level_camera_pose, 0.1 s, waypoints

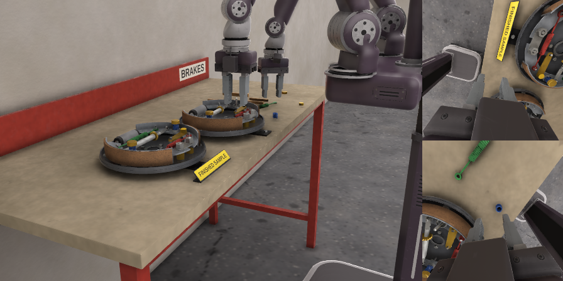R 202 329 1452, -3 100 -2, 98 4 18, 40. L 57 255 1066, -1 100 1, -91 -1 42, 32. Base. Camera 1269, -1 32 95, 100 2 0
R550582613497600498598504518040 L514564517499600501409499542032 B500500500

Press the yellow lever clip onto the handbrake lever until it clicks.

R563585630498600499592502540040 L514564516501600501409500542032
